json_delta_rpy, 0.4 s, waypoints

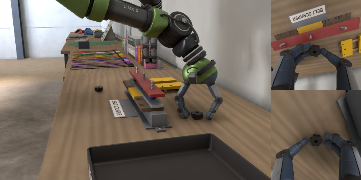R 602 -181 17, 0 0 -100, -87 49 0, 44, tips 0 -31 145, 12 31 146, -12 30 146. L 508 -30 153, 0 0 -100, 35 94 0, 23, tips 0 19 144, 12 -20 146, -12 -21 146. Base. Camera 307 -892 280, 16 95 -25, 98 -17 -1

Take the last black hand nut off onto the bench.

{"right": {"position": {"x": -0.2, "y": -0.2, "z": -1.0}, "rotation": {"roll": 0.1, "pitch": 0.1, "yaw": 0.0}, "grip": 0.36, "thumb": {"thumb_x": 0.0, "thumb_y": -0.3, "thumb_z": 0.1}, "index": {"index_x": 0.0, "index_y": 0.0, "index_z": 1.0}, "middle": {"middle_x": 0.0, "middle_y": -0.3, "middle_z": 0.3}}, "left": {"position": {"x": 35.5, "y": 14.6, "z": -6.3}, "rotation": {"roll": -0.1, "pitch": -0.2, "yaw": -19.3}, "grip": 0.06, "thumb": {"thumb_x": 0.0, "thumb_y": -21.5, "thumb_z": -9.3}, "index": {"index_x": 0.0, "index_y": 19.8, "index_z": -7.6}, "middle": {"middle_x": 0.0, "middle_y": 19.6, "middle_z": -7.5}}, "base": {"forward": 0.1, "left": 0.0, "turn_left": 0.0}}
